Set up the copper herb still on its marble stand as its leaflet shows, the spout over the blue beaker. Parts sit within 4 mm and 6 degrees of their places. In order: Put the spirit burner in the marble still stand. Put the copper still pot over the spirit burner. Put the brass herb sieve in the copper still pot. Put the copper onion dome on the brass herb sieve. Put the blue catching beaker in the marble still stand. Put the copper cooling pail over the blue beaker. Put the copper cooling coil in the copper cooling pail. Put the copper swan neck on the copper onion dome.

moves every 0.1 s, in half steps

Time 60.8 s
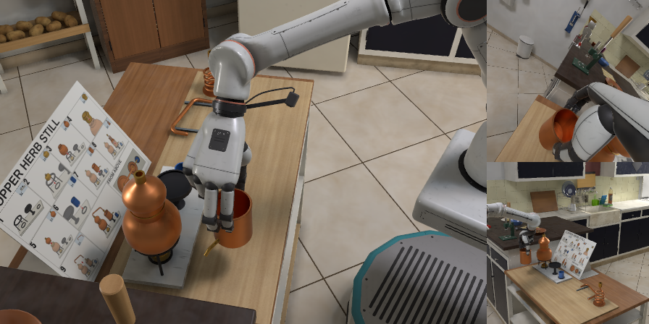C546 R482702413500600500465500406076t521516677i534614678m509614678r486561579l469559573e588609451

R499464526500536500500
R499466526502536501500
R499468526502538501500
R498468527502538501500
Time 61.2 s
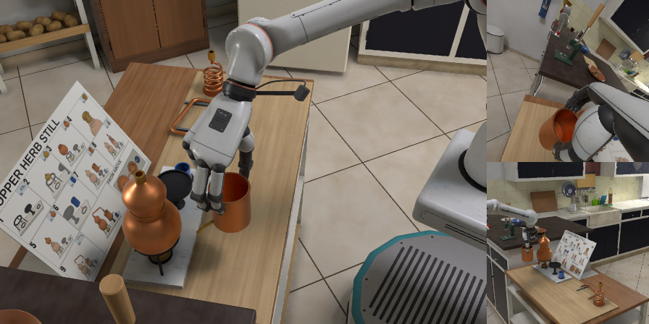C546 R481695418500600499440499420076t521516677i534614678m509614678r486561579l469559573e597604452

R497470529502536501500
R498470527502534501500
R497472529502536501500
R495472527502536501500
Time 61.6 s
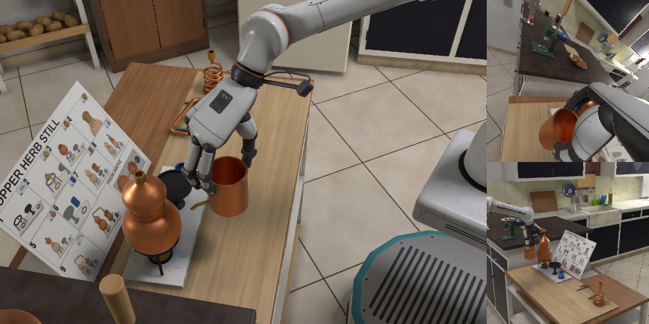C546 R480690424500600499420499440076t521516677i534614678m509614678r486561579l469559573e604600453

R494474529503536500500
R494476529503536500500
R492478528503536500500
R491476529502536501500
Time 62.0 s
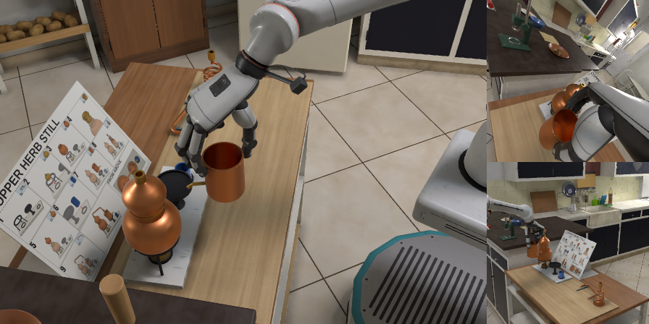C546 R478685430501600499407500464076t521516677i534614678m509614678r486561579l469559573e608599453

R488478529503536503500
R487480531504536501500
R484482528503536500500
R483484530503538500500
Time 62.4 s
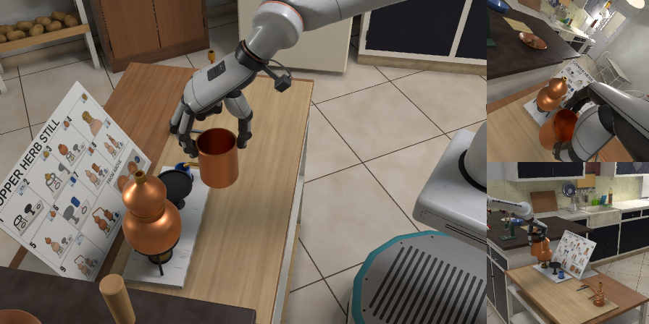C546 R475681437500600499400500492076t521516677i534614678m509614678r486561579l469559573e609598452

R483488530503536500500
R480490527503536500500
R477496528503536500500
R475498526503536500500
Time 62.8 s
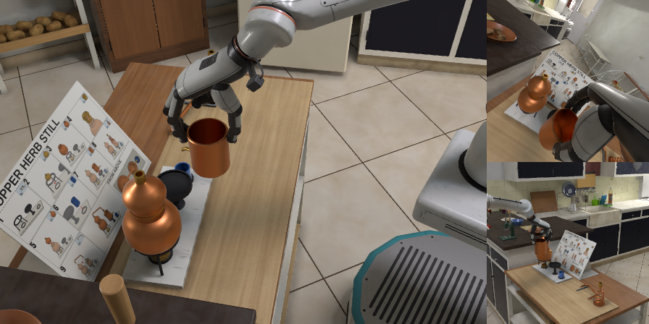C546 R470680443500600498402500520076t521516677i534614678m509614678r486561579l469559573e605600451

R474500525503536500500
R472506524503536500500
R471510522503538500500
R470514520503538500500
